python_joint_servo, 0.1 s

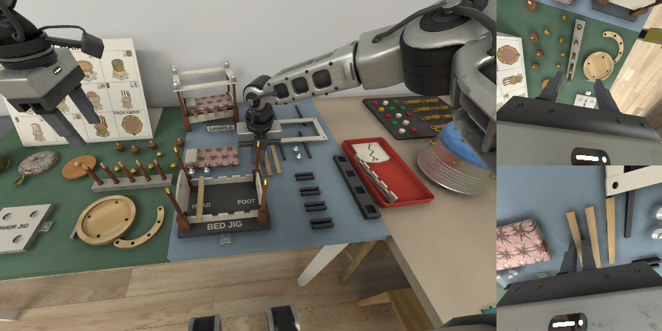R joints 99 12 -128 72 -68 60 52, 514 -81 14, 0 0 -100, -1 -100 0, 11. L joints 111 54 -101 98 -77 94 -47, 451 266 207, 0 0 -100, -100 1 0, 59. Torso joints 373. Base. Head -6 49. Camera 118 -9 444, 66 -7 -75, -11 -99 0
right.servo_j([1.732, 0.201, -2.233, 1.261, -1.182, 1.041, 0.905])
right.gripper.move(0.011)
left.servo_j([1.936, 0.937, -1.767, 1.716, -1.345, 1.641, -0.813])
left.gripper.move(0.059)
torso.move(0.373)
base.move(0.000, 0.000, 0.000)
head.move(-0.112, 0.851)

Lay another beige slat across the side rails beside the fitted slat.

right.servo_j([1.746, 0.206, -2.228, 1.271, -1.177, 1.052, 0.906])
right.gripper.move(0.000)
left.servo_j([1.936, 0.938, -1.767, 1.717, -1.345, 1.641, -0.813])
